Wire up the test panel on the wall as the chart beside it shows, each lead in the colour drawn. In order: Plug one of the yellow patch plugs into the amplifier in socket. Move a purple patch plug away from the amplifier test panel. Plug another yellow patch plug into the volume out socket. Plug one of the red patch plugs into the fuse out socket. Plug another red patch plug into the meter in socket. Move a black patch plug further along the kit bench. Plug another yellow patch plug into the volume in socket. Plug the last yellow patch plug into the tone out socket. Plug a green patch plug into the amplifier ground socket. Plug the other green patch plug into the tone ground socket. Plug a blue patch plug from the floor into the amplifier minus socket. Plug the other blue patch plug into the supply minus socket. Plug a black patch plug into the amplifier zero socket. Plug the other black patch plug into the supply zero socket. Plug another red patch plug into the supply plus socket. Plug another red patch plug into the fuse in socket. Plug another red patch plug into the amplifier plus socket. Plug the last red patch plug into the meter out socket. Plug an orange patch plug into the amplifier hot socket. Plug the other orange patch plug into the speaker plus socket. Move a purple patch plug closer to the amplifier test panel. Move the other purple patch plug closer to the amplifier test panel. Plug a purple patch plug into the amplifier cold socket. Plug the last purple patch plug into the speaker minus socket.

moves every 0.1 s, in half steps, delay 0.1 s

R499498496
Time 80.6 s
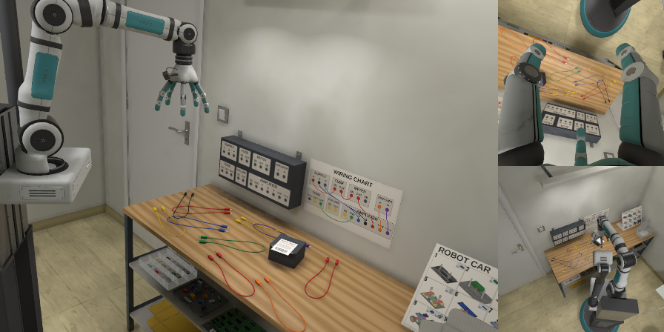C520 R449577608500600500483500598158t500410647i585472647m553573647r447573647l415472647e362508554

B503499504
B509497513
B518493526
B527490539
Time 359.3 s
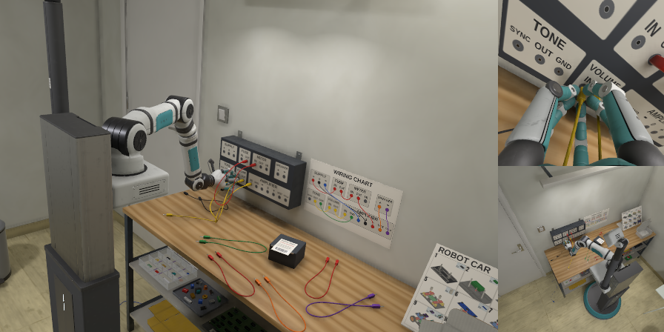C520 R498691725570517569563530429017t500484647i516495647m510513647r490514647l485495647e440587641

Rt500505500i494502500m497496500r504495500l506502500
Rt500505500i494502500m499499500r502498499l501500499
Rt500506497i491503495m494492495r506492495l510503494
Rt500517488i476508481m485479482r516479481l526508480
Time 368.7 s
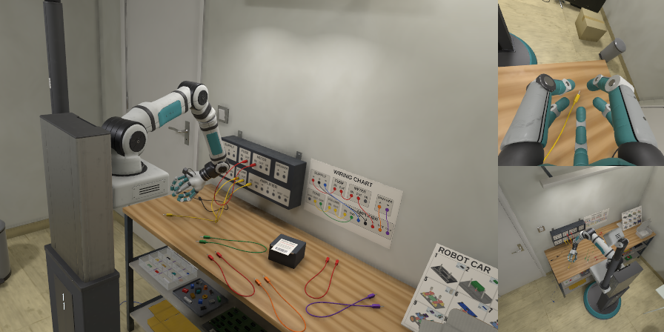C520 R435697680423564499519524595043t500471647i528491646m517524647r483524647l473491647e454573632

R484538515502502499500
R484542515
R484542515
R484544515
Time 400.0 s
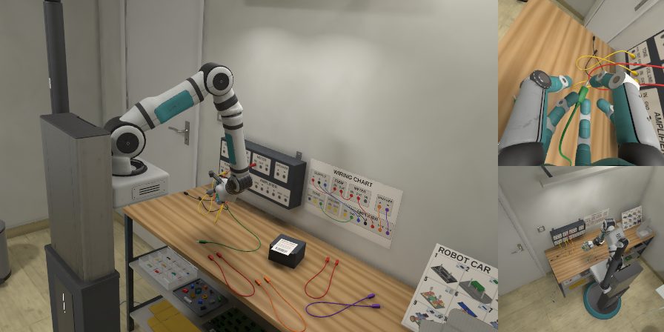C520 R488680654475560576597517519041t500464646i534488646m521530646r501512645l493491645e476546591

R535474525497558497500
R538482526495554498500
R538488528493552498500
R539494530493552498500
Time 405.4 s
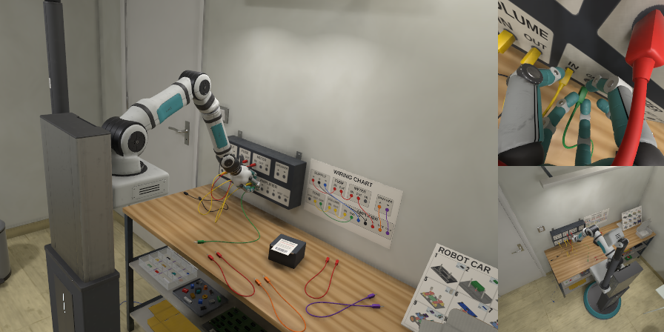C520 R521690701552572546546522414052t500447646i526491646m521530646r501512645l493491645e457560625

hold
hold
R501494497508500493500
R501492497512500487500
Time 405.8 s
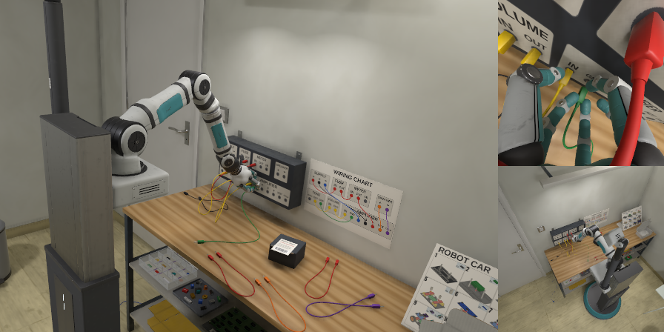C520 R521689702554569548547523415052t500447646i526491646m521530646r501512645l493491645e456560625

R502494499509500490500
R503494503
R506494504
R508496505
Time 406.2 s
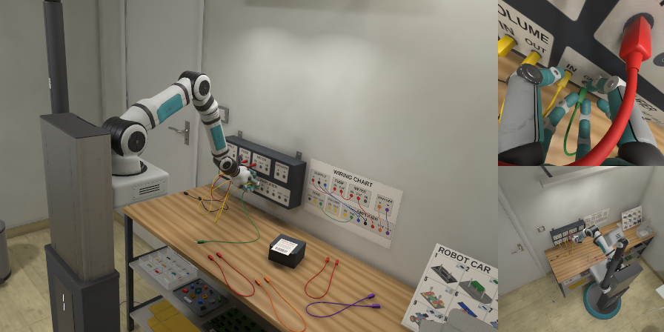C520 R521689702556565551548524416052t500447646i526491646m521530646r500513645l492491645e456561625

R508496503
hold
hold
hold
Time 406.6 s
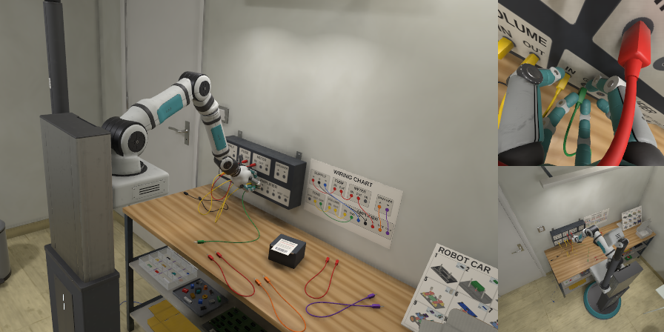C520 R522688703556565551548524416052t500447646i526491646m521530646r500513645l492492645e456561625

Rt500523500i496502500m493490500r494509500l490497500
Rt500523502m493490501
Rt500524500m493490500r494509500l490496500
Rt500516499r493508499l489497499
Rt500521496i499500500r496504500l494498500
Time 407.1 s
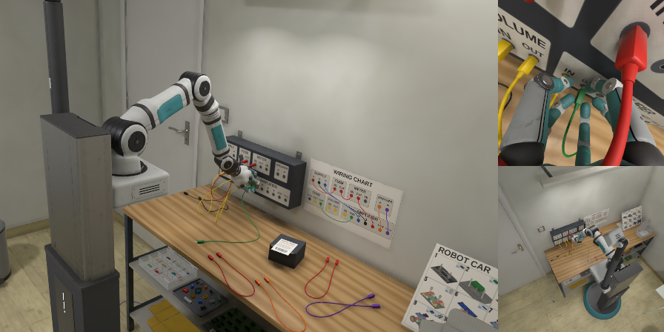C520 R523688703557565551548524416035t500471648i522493646m515520647r495521645l483489644e457561625

Rt500512498r496500501l497501501
Rt500501499r497496502l499503502
Rt500494501r497495502l500504502
Rt500493501r498496501
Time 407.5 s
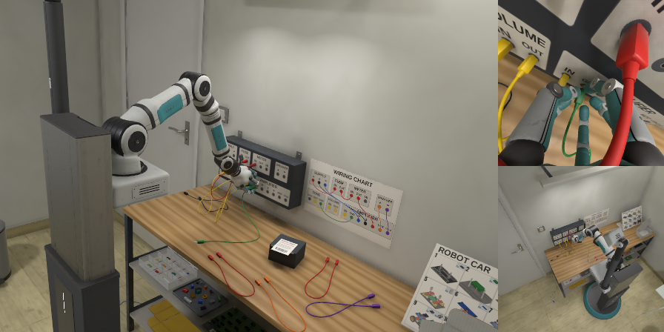C520 R522688703556565551548524416027t500483645i521493646m513519647r489521646l479490645e457561625

Rt500496501l500502501
Rr499499500
hold
hold
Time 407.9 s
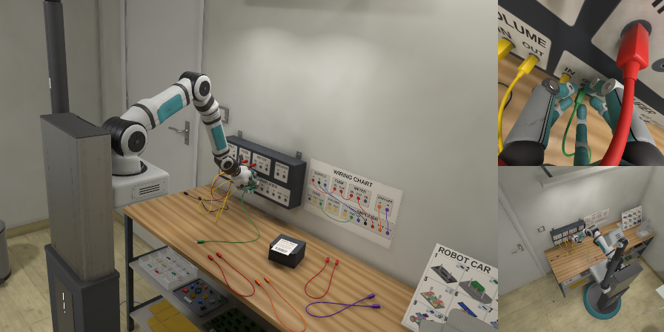C520 R522688703556565551548524416029t500478646i521493646m513519647r488519647l479492646e457561625

R498500494505500496500
R497502493511498489500
R495504493516498481500
R497504493521498477500
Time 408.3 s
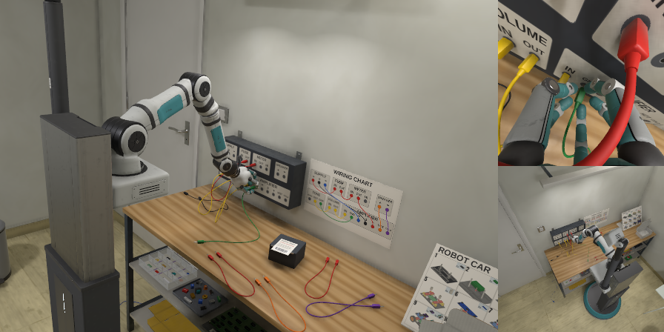C520 R522688702560559555550526418029t500478646i521493646m513519647r487519647l479493646e457564626

R495506493522496474500
R498506494524496474500
R499506496524496474500
R499506496522498474500
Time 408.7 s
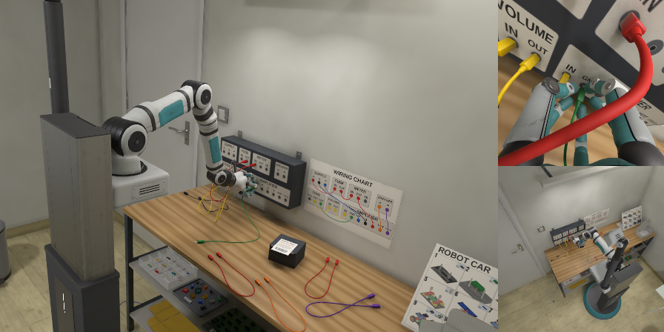C520 R522690702567536565558530424029t500478646i521493646m513519647r487519647l479493646e459574629

R498506494519498478500
R498504494515498484500
hold
hold
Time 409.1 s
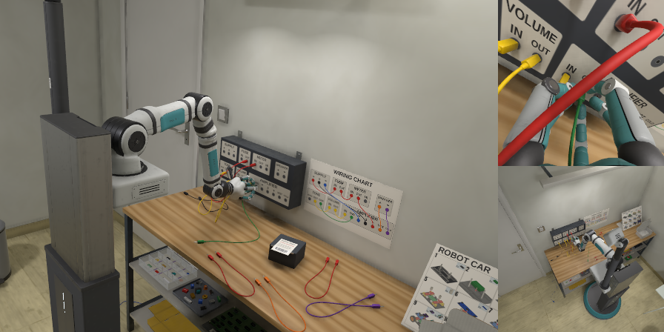C520 R521691702570518569563531428029t500478646i521493646m513519647r487519647l479493646e459583631

hold
hold
Rt500503500i497501500m498497500r502497500l503501500
Rt500505500i495501500m497496500r503496500l504502500
Rm497496500r503496500l504502500
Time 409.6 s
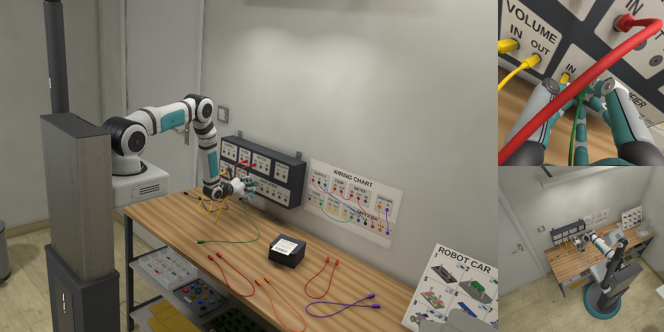C520 R522690702570518569563531428025t500480647i519494647m512517647r488517647l481493647e459583631

Rt500505500i495502500m497496500r503495500l505502500
Rt500505500i495502500m497496500r503495500l505502500
Rt500505500i495502500m497496500r503495500l505502500
Rt500505500i495502500m497495500r503495500l505502500
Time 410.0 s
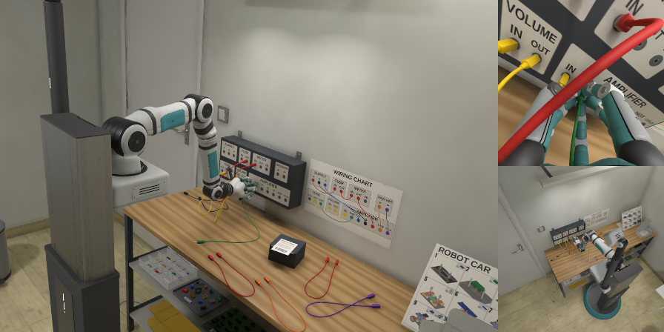C520 R522691702570518569563531428014t500486647i514496647m509512647r491512647l485495647e459583631

Rt500505500i495502500m497495500r500499499l506502500
Rt500502499i497501499m498498499r502496498l503501499
Rt500514492i481506488m488484488r513482487l519506488
Rt500525483i467510473m480471473r522470473l534510473
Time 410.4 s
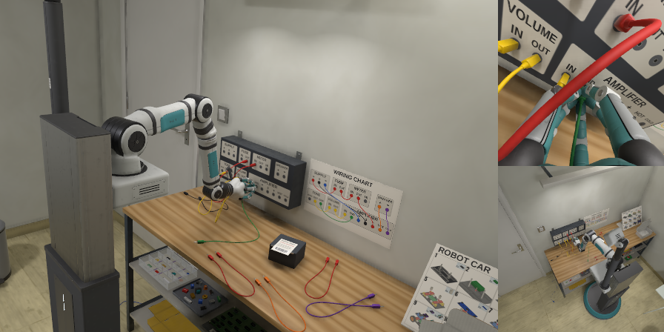C520 R521690702570518569563531428009t500488647i512496647m507511647r492510647l488496648e459583631

Rt500531476i459513461m475465461r526465461l541513461
R499498496
Ri460513462
Rm476466462r525467463
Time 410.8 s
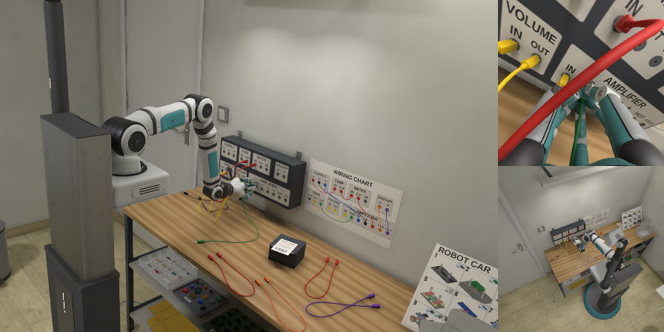C520 R522690702570518569563531429006t500490646i512497647m506510647r493508646l489497647e459583631

Rt500528479i462512466m478468466r524469466l537511466
Rt500528478i461512464m477467464r524468465l538511465
R503498501t500529477i460513462m476466462r525467462l539512462
R511498507
R518498513t500527480i463512467m478468467r524470467l536511467
R522496519t500529477i460512462m476466462r525468462l539512462
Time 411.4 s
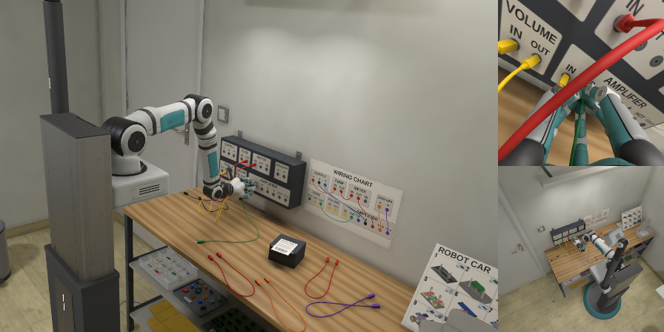C520 R522690702570518569563530428006t500490646i511497647m506510647r492508646l489497647e460583631

R525496521
R524498519
R523496517i461512463m477466463
hold
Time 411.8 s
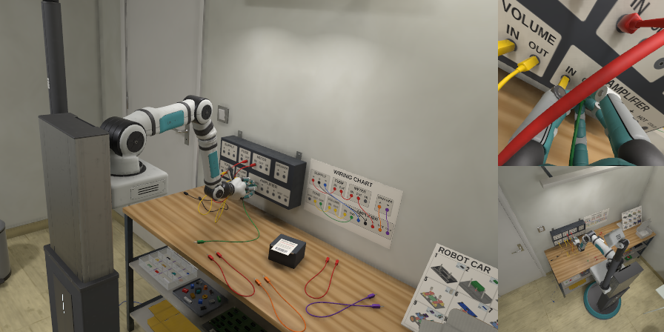C520 R523691703570518569563530429006t500490646i511497646m505510646r492507646l489497647e460584631

hold
R517496511
R510496503502500499500
R503496497
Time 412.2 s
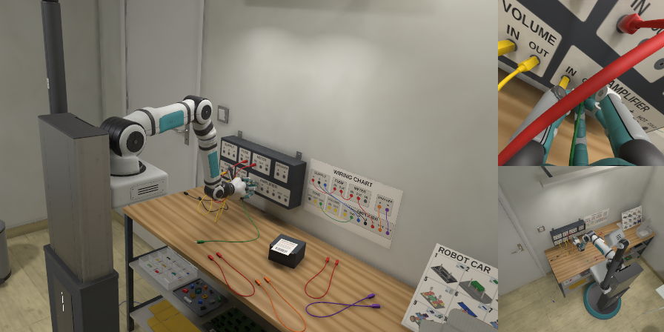C520 R523691703570518569563530429006t500490646i511498646m505511646r492507646l489497647e460584631

R499496492
R499496492
hold
hold
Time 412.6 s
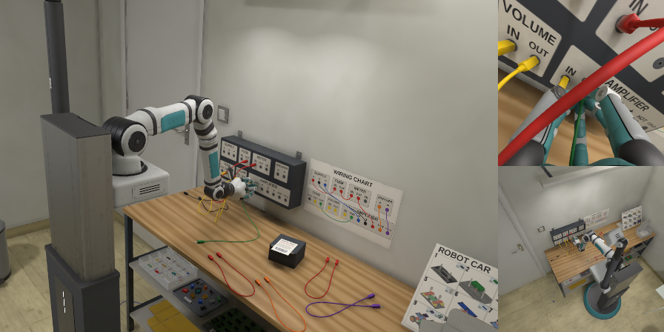C520 R523691703570517569563531429006t500490646i511498646m505511646r492507646l489497647e460584631

R500496496t500524482i466510470m481469469r523472469l534511469
R502496495t500502494i489502489m495489488r509492488l511503488
Rt500476500i520492499m514515499r489519499l480493499
R500496494t500471501i531489501m521526501r482529501l469490501
R487496483t500464502i535488502m524530502r480533502l465489502
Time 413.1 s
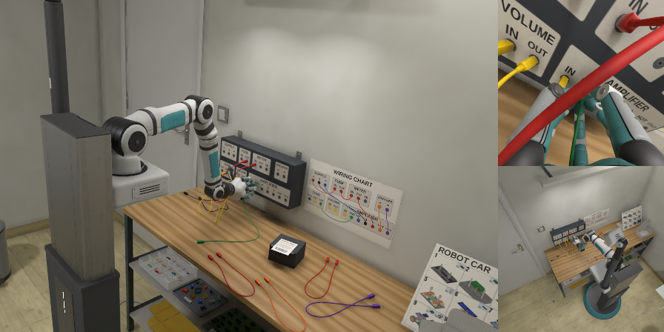C520 R523691703570517569563531429021t500479645i517494644m509514644r489513644l483494644e460583630

R476496477t500472500i521493501m514518501r487519501l479493501
R466498468t500480499i508498500m505506500r496507500l492498500
R460494462498500501500i500500501l499500500
R456492457497500503500i499500500r501499500l501501500
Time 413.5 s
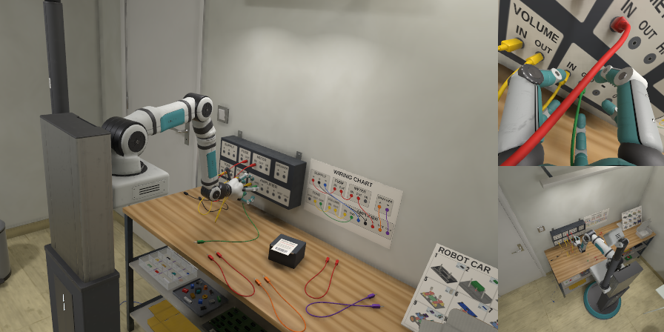C520 R518690698570518569563531429082t500446645i544486646m527537646r473538646l456486647e458580631

R456484457495500504500t500506501i499500500
R458480458493500505500t500511501r500499500l501500500
R460480457494500507500
R460480457494500507500t500506500
